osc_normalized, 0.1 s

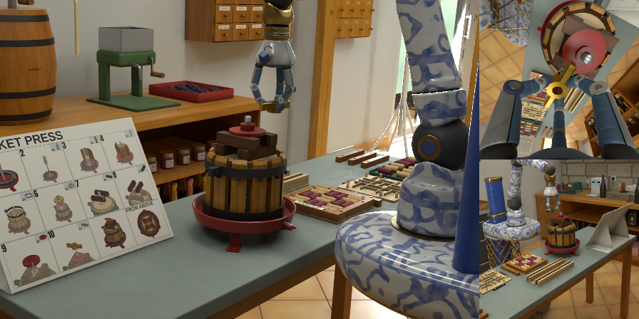R 485 -54 313, 0 -1 -100, 98 -22 0, 25, tips 0 -21 146, 15 9 145, -20 11 145. Base. Camera -353 1210 572, 57 -78 -25, -80 -60 4

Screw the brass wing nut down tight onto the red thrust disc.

[0.045, 0.064, 0.022, 0.000, 0.003, 0.190, 0.85, 0.000, 0.000, 0.000, 0.000, 0.000, 0.000, 0.000, 0.000, 0.000, 0.000, 0.000, 0.000]
